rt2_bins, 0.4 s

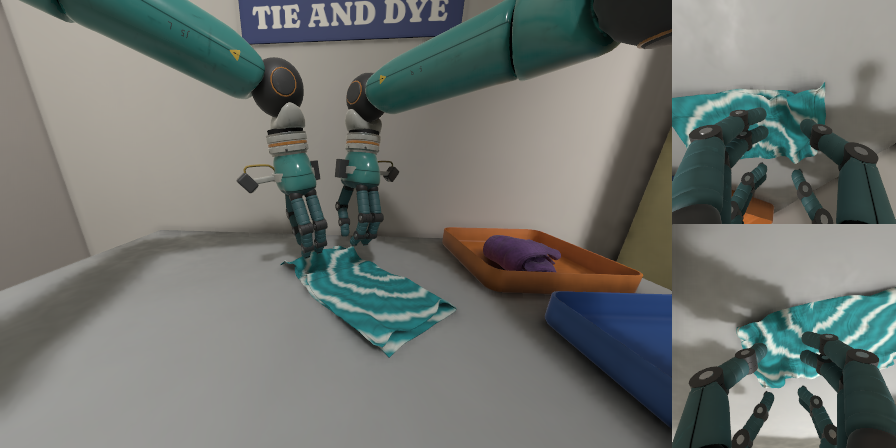R 601 19 64, -7 9 -99, -84 -54 1, 37, tips 0 -27 145, 12 27 147, -12 26 147. L 551 98 62, 5 -12 -99, 83 55 -3, 36, tips 0 27 145, 12 -27 147, -12 -25 147. Base. Head 6 17. Camera 195 10 207, 95 10 -29, 10 -99 0

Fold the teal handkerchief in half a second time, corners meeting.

0 106 104 155 126 126 137 195 128 129 128 128 127 128 128 127 128 102 107 155 133 130 137 198 128 125 127 128 130 128 128 130 127 128 128 128 128 128
